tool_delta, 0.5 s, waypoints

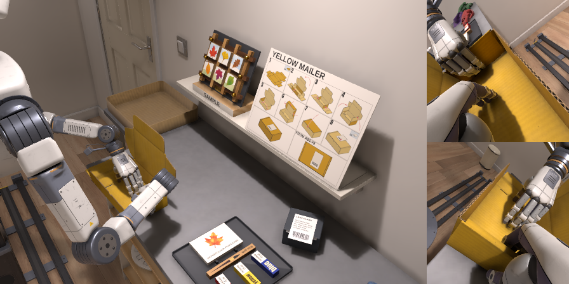R -242 1054 1055, 0 100 0, -63 0 77, 10, tips 15 34 124, 21 59 126, 4 59 126, -12 59 122, -27 58 110. L -353 1064 1191, 2 100 -1, -63 2 78, 96, tips 17 9 123, 21 -106 124, 4 -106 125, -13 -107 121, -28 -105 102. Base. Camera 1899, 0 58 81, 100 1 0

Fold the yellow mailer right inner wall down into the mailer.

R499500500499500501521t500489500i500511500m500511500r500510500l500514499 L501504508498501500489t502498500i500500501m500505501r500499499l500500500
